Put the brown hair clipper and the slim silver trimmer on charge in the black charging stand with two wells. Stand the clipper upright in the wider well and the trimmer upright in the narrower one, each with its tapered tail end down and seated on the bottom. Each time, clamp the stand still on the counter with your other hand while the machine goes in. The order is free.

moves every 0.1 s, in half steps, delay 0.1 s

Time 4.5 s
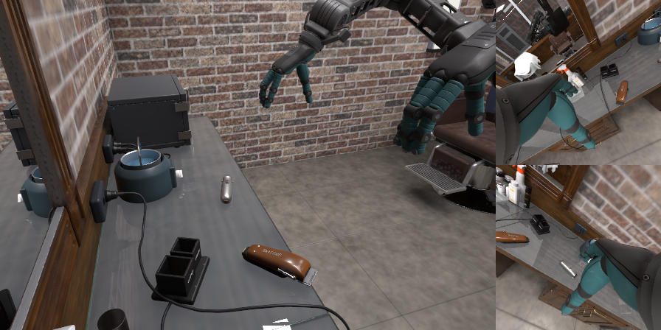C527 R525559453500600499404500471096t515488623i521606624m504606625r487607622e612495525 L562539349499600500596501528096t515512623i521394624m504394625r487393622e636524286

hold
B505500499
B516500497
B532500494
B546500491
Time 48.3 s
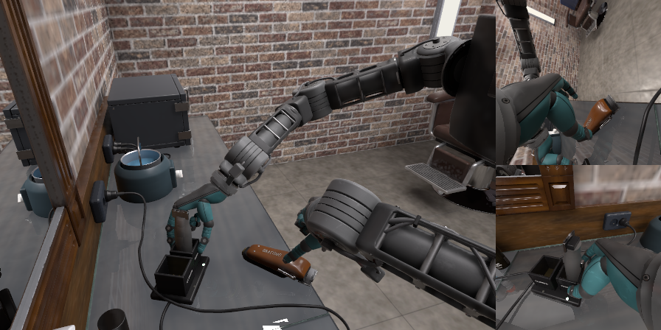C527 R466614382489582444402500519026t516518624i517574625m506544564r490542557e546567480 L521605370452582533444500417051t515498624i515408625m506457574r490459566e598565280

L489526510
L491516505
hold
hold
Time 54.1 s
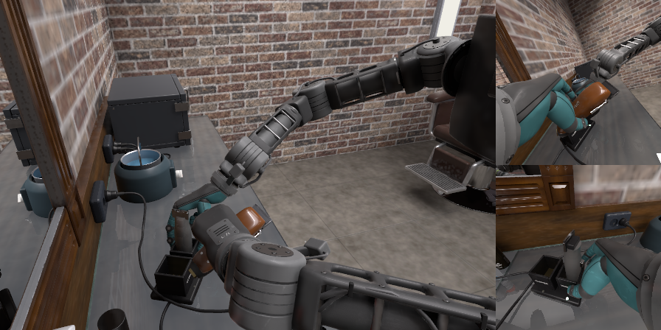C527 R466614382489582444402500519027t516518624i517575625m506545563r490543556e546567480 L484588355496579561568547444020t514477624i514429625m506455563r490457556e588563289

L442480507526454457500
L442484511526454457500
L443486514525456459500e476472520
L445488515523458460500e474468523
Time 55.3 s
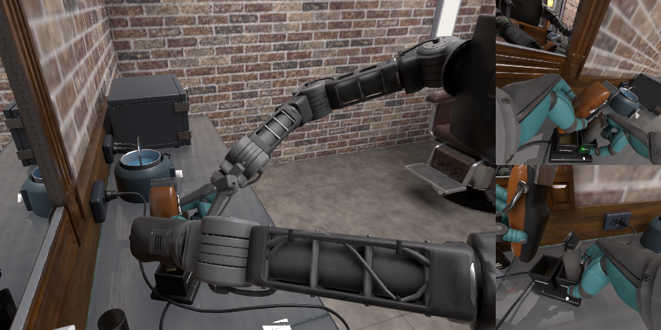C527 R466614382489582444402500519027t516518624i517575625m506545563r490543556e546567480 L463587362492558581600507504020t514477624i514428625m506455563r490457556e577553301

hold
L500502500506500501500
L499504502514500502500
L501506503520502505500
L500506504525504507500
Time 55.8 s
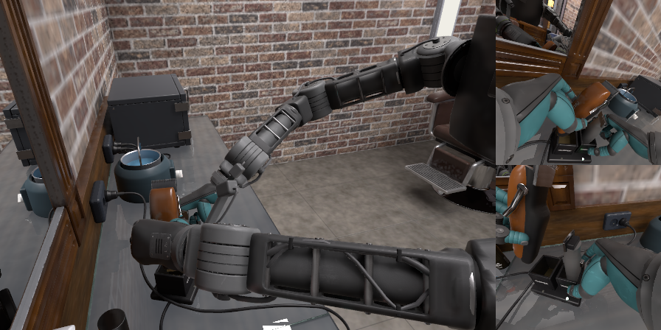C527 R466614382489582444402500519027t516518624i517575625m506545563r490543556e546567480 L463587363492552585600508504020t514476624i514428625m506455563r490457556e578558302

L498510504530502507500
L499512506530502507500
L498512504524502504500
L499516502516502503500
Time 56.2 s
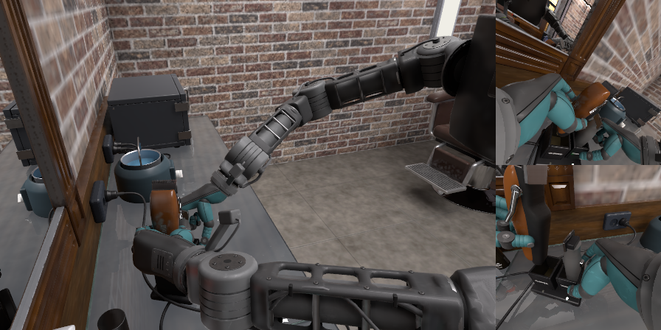C527 R467614382489582444402500519027t517518624i517575625m506545563r490543556e546567480 L463589364492532594599512504020t514477624i514428625m506455563r490457556e579568308

L500520500510500502500
L500524500
L501524498
L501522498
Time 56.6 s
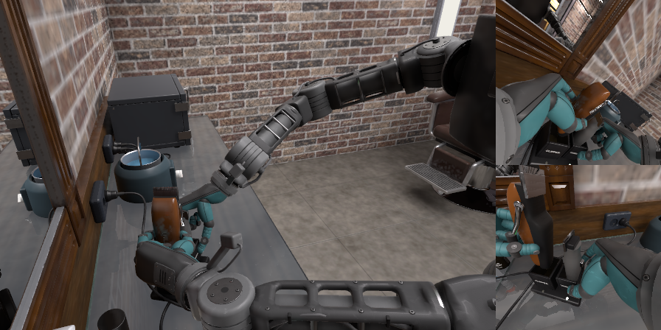C527 R466614382489582444402500519027t516518624i517575625m506545563r490543556e546567480 L463594364492528596599513505020t514477624i514428625m506455563r490457556e579571312

L498520495
L497518492
L498514490
L498510490
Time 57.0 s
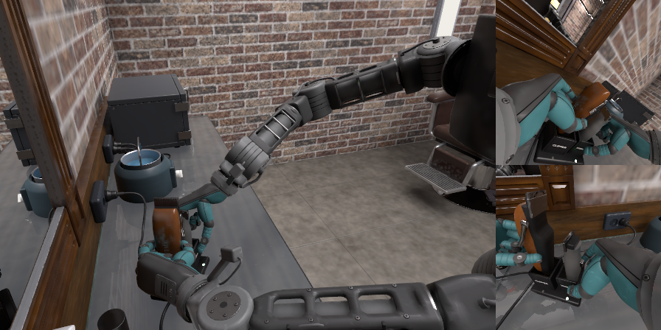C527 R466614382489582444402500519027t517518624i517575625m506545563r490543556e546567480 L462598363492528596599513505020t514477624i514428625m506455563r490457556e578572316

L498508490
L497506492
hold
L500500496
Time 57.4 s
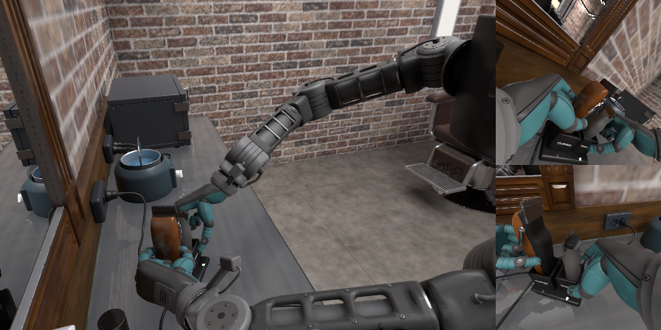C527 R466614382489582444402500519027t517518624i517575625m506545563r490543556e546567480 L462600362492527596599513505020t515477624i514429625m506455563r490457556e577571318

hold
L500500496
R500502500
L500502496501498503500
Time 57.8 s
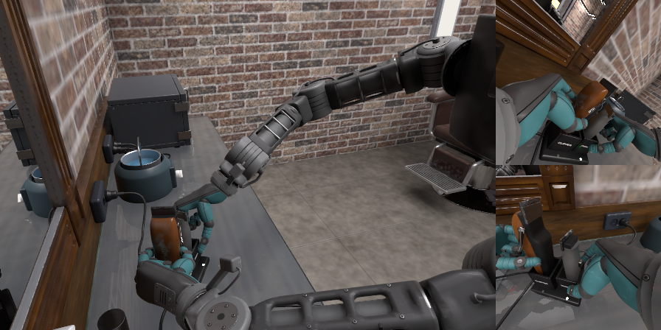C527 R466614381489582444402500519027t517518624i517575625m506545563r490543556e546567480 L462600362492527596599513505020t514477624i514429625m506455563r490457556e577571317

L500504496505496504500
L501506498508494506500
L501508498510494507500
L499512497508496506500
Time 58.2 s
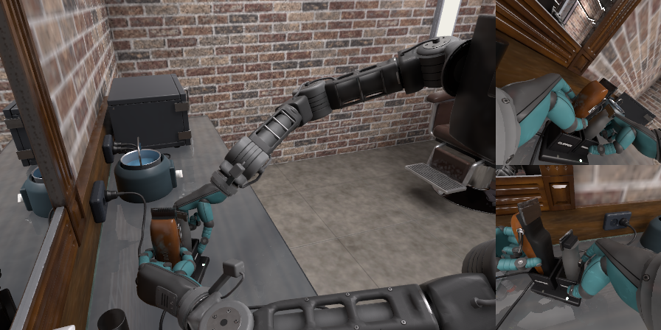C527 R467614381489582444402500519027t517518624i517575625m506545563r490543556e546567480 L462601362488522597598516509020t515477624i514429625m506455563r490457556e578574318

L496516498
L496512500502498501500
L496506498
L499506497
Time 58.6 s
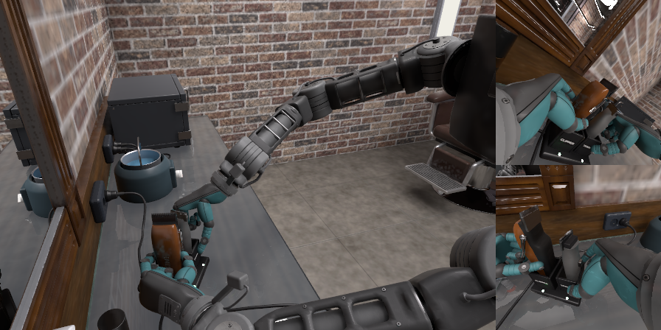C527 R466614381489582444402500519027t517518624i517575626m506545563r490543556e546567480 L462603362486519597598517511020t516478624i514430625m506455563r490457556e576573323

L500506500500500500500
L501504498
hold
hold
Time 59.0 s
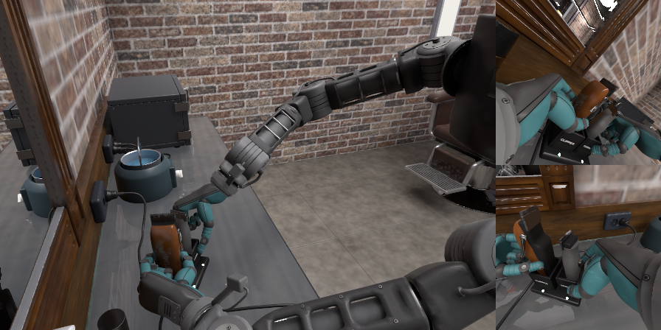C527 R466614381489582444402500519027t517518624i517575626m506545563r490543556e546567480 L462603362486518597598518510020t517478624i514430625m506455563r490457556e576572324

L500506500t499479494i503519494
Lt499493499i501507499
Lt500501500i500499500
Lt500503500i500496500
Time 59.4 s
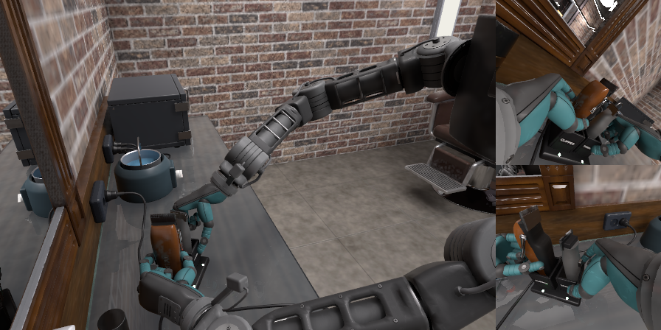C527 R466614381489582444402500519027t517518624i517575626m506545563r490543556e546567480 L462603362486518597598517510022t517479624i514430625m506455563r490457556e576572325

Lt500504500i500494500
L500504500t499516500i500482500m500501505r500502504
Lt498520499i500475499m500501506r500501505
Lt498514500i500477499m500500507r500500507
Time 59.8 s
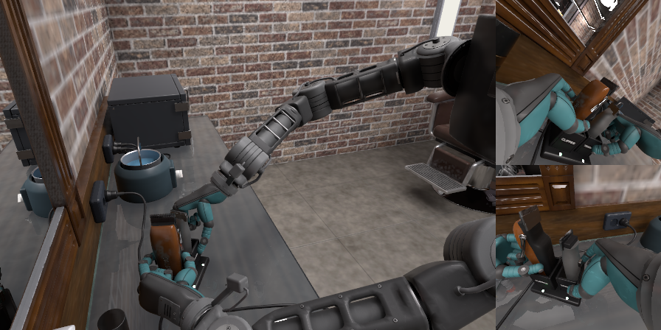C527 R466614381489582444402500519027t517518624i517575626m506545563r490543556e546567480 L462604362486519597598517511037t517488625i515418625m506456565r490459558e575571326

Li501494500m500500506r500501506
Li500503501m500500505r500501505
Rt501521495i501478494 L501500498t500499500i500506501m500501504
Rt500507499i500492499 L502496490
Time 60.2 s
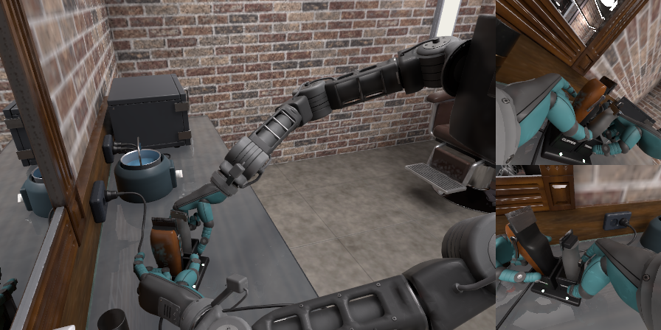C527 R466614381489582444402500519027t517518624i517575625m506545563r490543556e546567480 L462604362486519597598517511052t515498625i515407625m506456573r490460565e575571326

Rt500499500i500501500 L504492477i500502500
Rt500497500i501503500 L508486458
R502500501t500495500i501505500 L512478444
R500498500t499486500i500514500m500499505r500498504 L523472440
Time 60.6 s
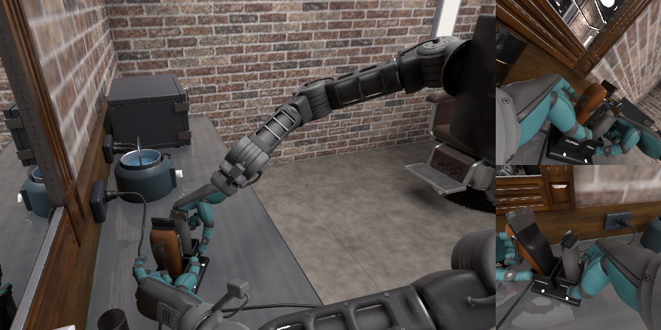C527 R467614382489582444402500519032t517515624i517578626m506545563r490543556e546567480 L463601354486519597598517511050t515498624i515409625m506457574r490460566e579574316

R500494500t499489500i499513500m500498507r500497506 L536468446
R502488505t499493500i498507500m500498508r500497507 L548462452e564534413
R504476515t499499500m500500506r500499506 L564456456e576528409
R506464525m500501504 L573452461e579514408
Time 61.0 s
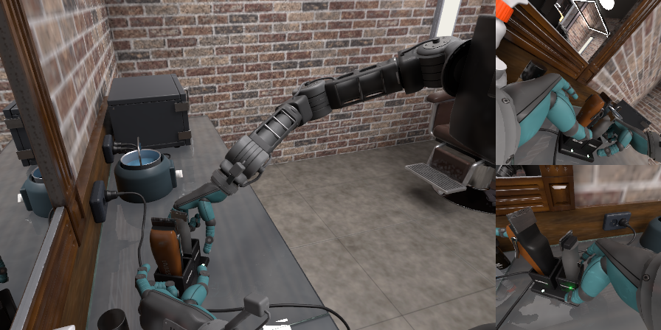C527 R467612382489582444402500519047t516505624i516590626m506543571r490540562e546566482 L471594344486519597598517511050t515498624i515409625m506457574r490460566e592581297

R511454534 L562460471
R518448537m500500502r500500501 L541470481
R535442534m500500501r500500501 L520484494
R556440527
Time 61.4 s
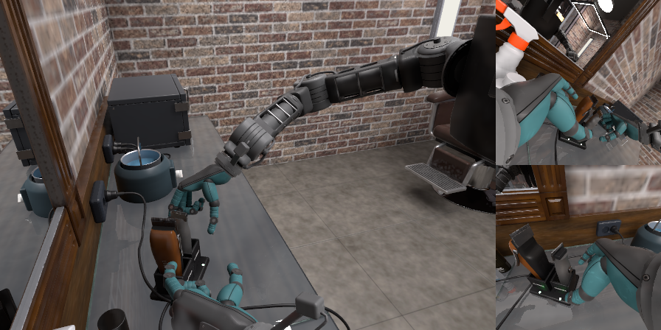C527 R470602389489582444402500519046t515505624i515589626m506544574r490540565e548561491 L482586338486519597598517511050t515498624i515409625m506457574r490460566e602580286

R578442518
R586446515
R568460509
R541476506
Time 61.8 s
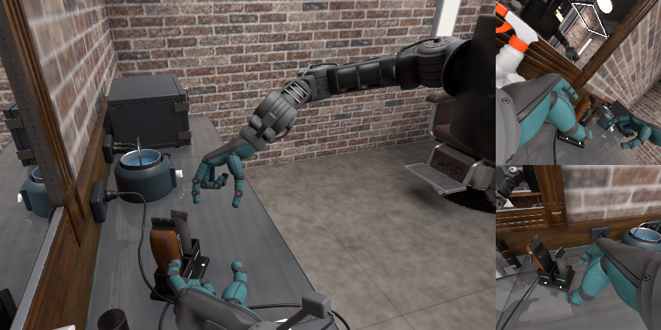C527 R486590393489582444402499519046t515505624i515589626m506544574r490540566e552558500 L482586338486519597598517511050t515498624i515409625m506457574r490460566e602581286

R518490499
hold
R501500498
hold
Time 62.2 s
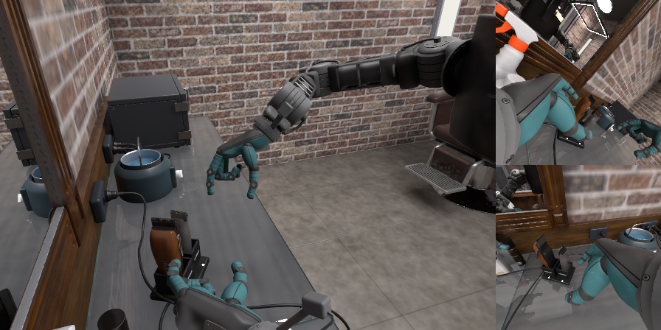C527 R490588394489582444402500519046t515505624i515589626m506544574r490540566e552557501 L482586338486519597598517511050t515498624i515409625m506457574r490460566e602581286

hold
hold
hold
hold
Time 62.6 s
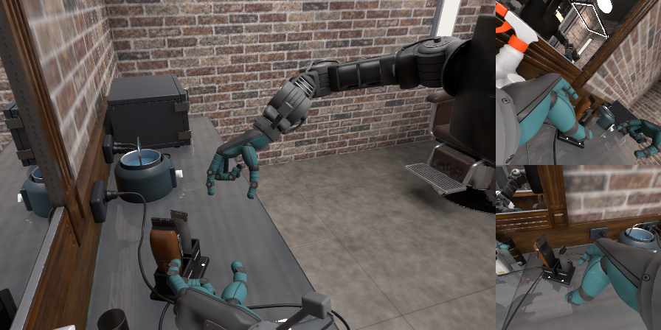C527 R490588394489582444402500519046t515505624i515589626m506544574r490540566e552557501 L482586338486519597598517511050t515498624i515409625m506457574r490460566e602581286

hold
hold
hold
hold
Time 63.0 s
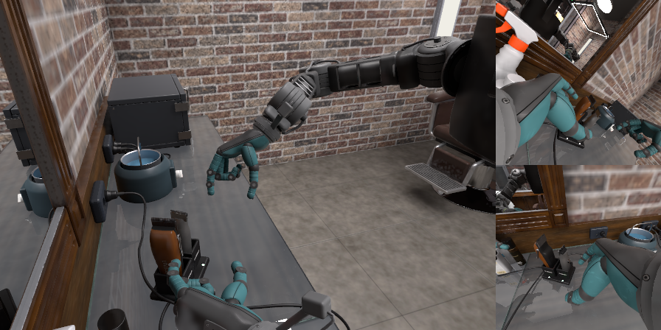C527 R490588394489582444402500519046t515505624i515589626m506544574r490540566e552557501 L482586338486519597598517511050t515498624i515409625m506457574r490460566e602581286

done
